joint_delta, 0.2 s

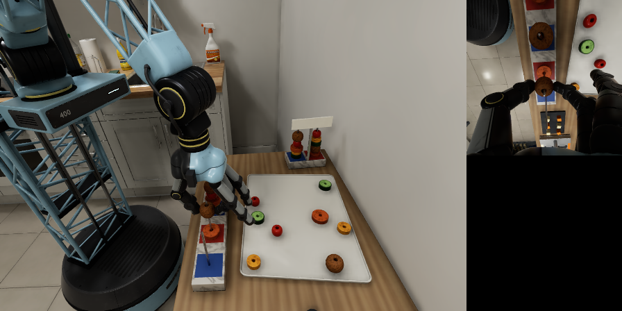R joints 22 42 10 105 -11 34 -20, 691 -162 127, -1 1 -100, 97 24 0, 31, tips 0 -29 176, 30 95 176, 0 26 178, -30 103 174. Torso joints 579. Camera 922 -511 546, -33 76 -56, 93 35 -7

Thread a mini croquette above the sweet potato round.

R493533490499493464505485t500507498i500500500m500490497r500505496
